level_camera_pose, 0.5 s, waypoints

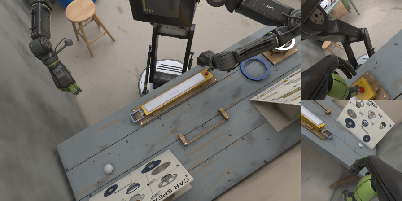R -424 795 403, 0 100 0, 50 0 -87, 42, tips 15 18 124, 23 75 125, 6 75 125, -10 41 66, -21 39 60. L 211 864 518, 1 100 -3, 38 -3 -93, 23, tips 15 -28 124, 23 -66 125, 6 -66 126, -10 -40 66, -22 -39 59. Base. Camera 951, -8 93 37, 100 8 0
R394699351500600500550500413042t500500500i500500500m500500500r500500500l500500500 L553716379501600497538497407023t500500500i500500500m500500500r500500500l500500500 B500500500

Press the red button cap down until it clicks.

L559699380500600499538499407052t500514500i500486500m500485499r500499499l501500499
